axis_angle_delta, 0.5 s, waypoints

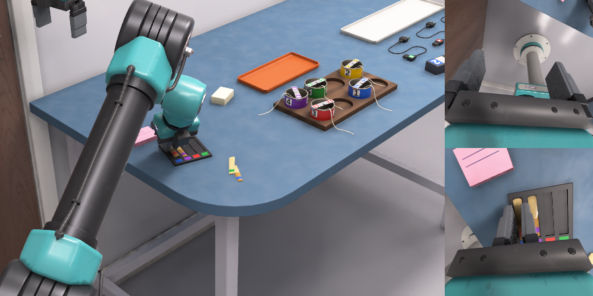R 710 88 32, 26 44 -86, 87 -50 0, 11. L 621 307 302, 0 0 -100, 0 -100 0, 94. Camera -454 -813 943, 71 46 -53, 55 -84 1

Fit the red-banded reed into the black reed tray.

right position: 0.0 0.0 -0.5; rotation: -0.52 0.61 -0.60 0.7; gripper: 0.8
left position: 0.0 0.0 0.0
